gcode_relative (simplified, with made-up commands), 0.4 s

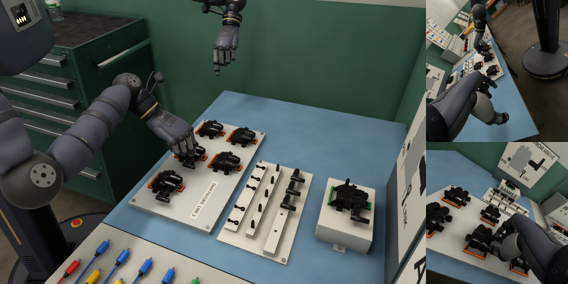R 458 -68 36, 15 8 -98, 87 -48 10, 10, tips 15 28 124, 15 63 125, 7 44 74, -10 40 66, -21 39 60. L 568 296 121, 1 0 -100, 35 94 0, 45, tips 15 -6 124, 15 -88 126, 6 -44 74, -10 -40 66, -22 -39 60. Base. Camera 533 -740 552, 0 81 -59, 100 -1 -2

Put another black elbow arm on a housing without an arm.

T1 G91 G1 X66.8 Y-47.6 Z26.9 A-0.8 B0.6 C-0.1 S12.3
T1 M100 (index) 0.2 -2.8 -1.0
T2 G91 G1 X0.0 Y0.0 Z0.0 A0.0 B0.0 C0.0 S45.0
